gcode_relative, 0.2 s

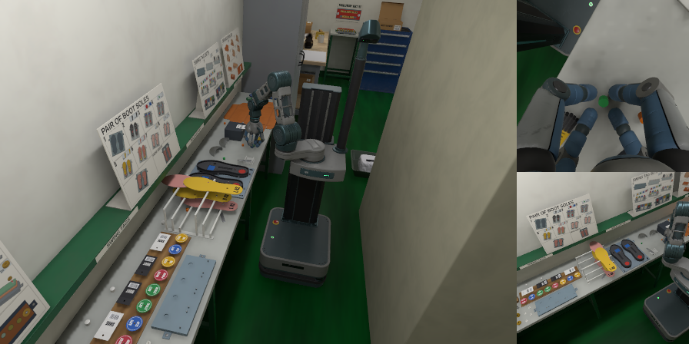R -79 -359 868, -1 0 -100, -17 -98 0, 29, tips 0 -24 157, 24 0 157, 0 24 157, -24 0 157. Base. Camera 1645 -35 1855, -82 -13 -56, -20 98 5

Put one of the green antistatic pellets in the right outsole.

G91 G1 X0.0 Y0.0 Z0.0 A0.0 B0.0 C0.0 S23.8
M100 (thumb) 0.0 5.2 -0.1
M100 (index) -4.4 0.0 -0.2
M100 (middle) 0.0 -3.8 -0.2
M100 (ring) 4.4 0.0 -0.1
